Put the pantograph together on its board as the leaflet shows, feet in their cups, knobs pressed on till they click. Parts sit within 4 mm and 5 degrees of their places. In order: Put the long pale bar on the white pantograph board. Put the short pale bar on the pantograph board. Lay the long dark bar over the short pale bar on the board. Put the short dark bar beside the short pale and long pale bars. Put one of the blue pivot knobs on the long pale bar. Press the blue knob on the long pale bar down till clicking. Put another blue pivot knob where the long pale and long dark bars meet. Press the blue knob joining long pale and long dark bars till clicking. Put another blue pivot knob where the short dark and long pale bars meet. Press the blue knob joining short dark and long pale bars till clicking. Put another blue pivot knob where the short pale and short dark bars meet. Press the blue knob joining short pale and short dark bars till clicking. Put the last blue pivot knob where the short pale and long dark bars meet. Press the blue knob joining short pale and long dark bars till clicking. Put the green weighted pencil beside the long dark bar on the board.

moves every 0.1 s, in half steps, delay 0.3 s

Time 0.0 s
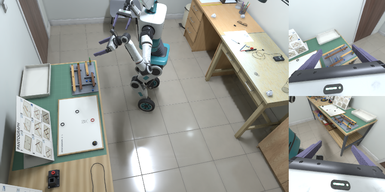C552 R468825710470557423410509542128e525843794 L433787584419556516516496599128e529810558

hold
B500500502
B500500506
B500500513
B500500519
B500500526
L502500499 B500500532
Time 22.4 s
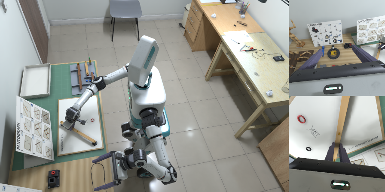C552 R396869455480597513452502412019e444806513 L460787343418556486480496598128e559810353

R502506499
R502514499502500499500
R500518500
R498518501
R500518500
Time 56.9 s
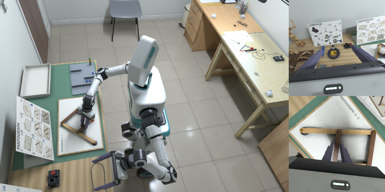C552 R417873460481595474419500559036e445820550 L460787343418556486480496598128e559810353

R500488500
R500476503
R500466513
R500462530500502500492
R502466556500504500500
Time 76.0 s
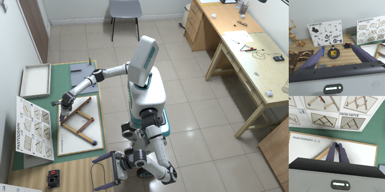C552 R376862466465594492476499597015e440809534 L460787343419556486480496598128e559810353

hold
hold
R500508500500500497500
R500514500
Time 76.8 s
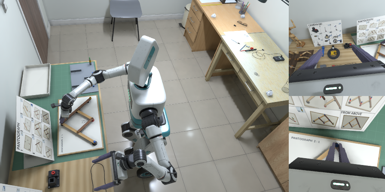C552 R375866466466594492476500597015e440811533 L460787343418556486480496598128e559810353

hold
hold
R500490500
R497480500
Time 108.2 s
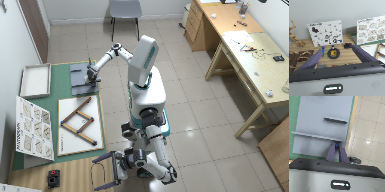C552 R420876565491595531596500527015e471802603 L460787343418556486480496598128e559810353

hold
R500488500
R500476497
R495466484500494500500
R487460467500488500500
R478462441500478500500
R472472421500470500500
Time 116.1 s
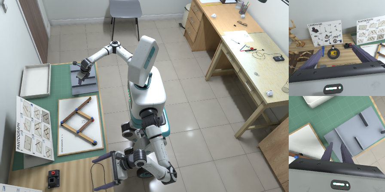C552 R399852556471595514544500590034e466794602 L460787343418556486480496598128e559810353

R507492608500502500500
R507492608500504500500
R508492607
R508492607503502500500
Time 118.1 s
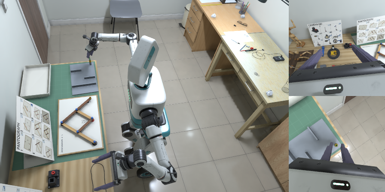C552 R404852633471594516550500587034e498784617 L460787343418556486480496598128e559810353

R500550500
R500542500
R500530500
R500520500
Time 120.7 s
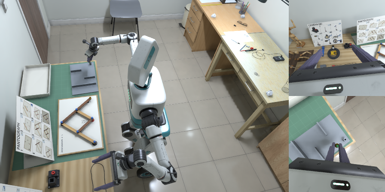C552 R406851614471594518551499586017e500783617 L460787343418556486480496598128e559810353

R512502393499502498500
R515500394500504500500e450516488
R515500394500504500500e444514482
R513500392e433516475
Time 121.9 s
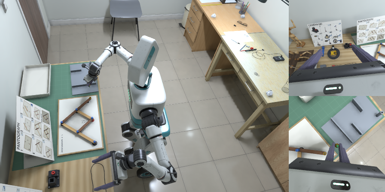C552 R416851544472594520558500581017e466795602 L460787343419556486480496598128e559810353

R507516462e478496474
R504518482
R501516494
R500510500
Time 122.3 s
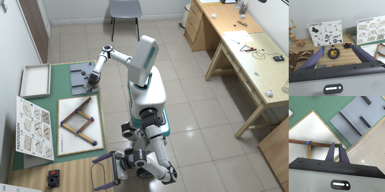C552 R418853528473594521559499580017e453797588 L460787343419556486480496598128e559810353

hold
hold
R502508499499502498500
R504516499
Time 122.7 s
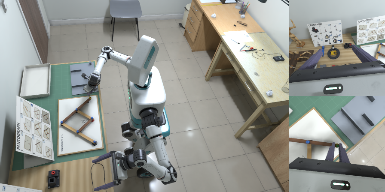C552 R419856527473594520559500581017e452798587 L460787343418556486480496598128e559810353

R503522500
R500526500
R500528500
R500528500
R500524500
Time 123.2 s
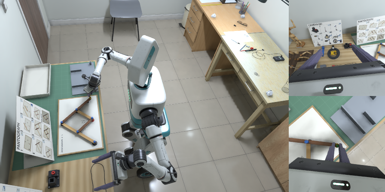C552 R419859527474594520560500580017e452799587 L460787343418556486480496598128e559810353

R500520500
hold
hold
hold
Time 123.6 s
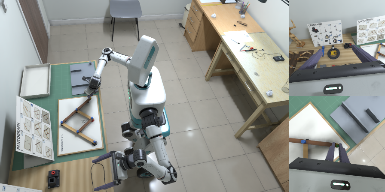C552 R419865527474594520560500580017e453801587 L460787343418556486480496598128e559810353

R500500500500500500517
hold
hold
hold
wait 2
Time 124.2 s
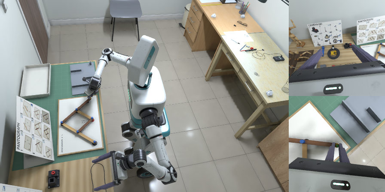C552 R419866527474594520560500580017e453802587 L460787343418556486480496598128e559810353

R500494500
R500484500
R500470500
R500452500
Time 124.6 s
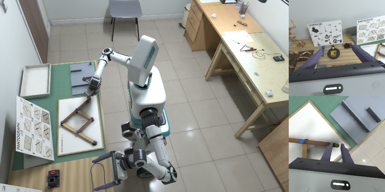C552 R419866527474594520560500580034e453802587 L460787343418556486480496598128e559810353

R500436497500498500500
R501424492500494500500e489452498
R504422479500486500500e484432492
R508426464501476502500e482426486
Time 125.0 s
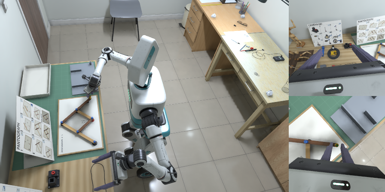C552 R419858527474594520560500580034e453800587 L460787343418556486480496598128e559810353

R509432456501468502500e483430478 Le500498500
R508438451501466502500e485444474
R510444450501466502500e486460475
R511448452500468500500e490458477
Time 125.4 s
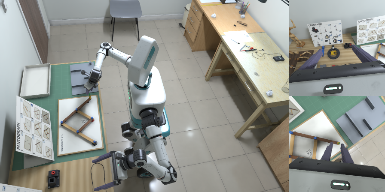C552 R420841521470594516548500588034e450787585 L460787343418556486480496598128e559810353

R510452457500470500500e495454481
R508460464501474502500
R504470472500482500500
R503480480500488500500
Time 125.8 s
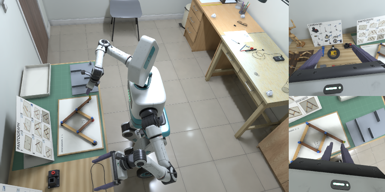C552 R423829511466594509525500597034e447776580 L460787343418556486480496598128e559810353

R502488489498492501500
hold
R500500500500500500500
hold
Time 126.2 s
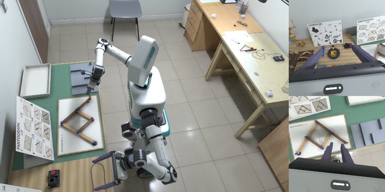C552 R424823505464593505512499599034e446771576 L460787343418556486480496598128e559810353

hold
hold
hold
hold
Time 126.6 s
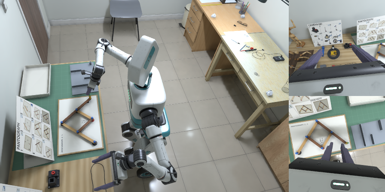C552 R424823505464593504511500599034e446770576 L460787343418556486480496598128e559810353

hold
hold
hold
hold
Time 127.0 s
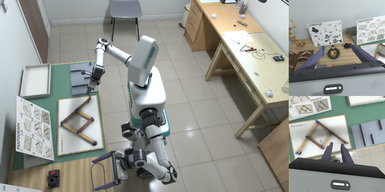C552 R424823505464593504512500599034e446771576 L460787343418556486480496598128e559810353

hold
hold
hold
hold
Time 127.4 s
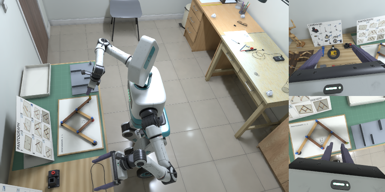C552 R424823505464593504512500599034e446771576 L460787343418556486480496598128e559810353

done
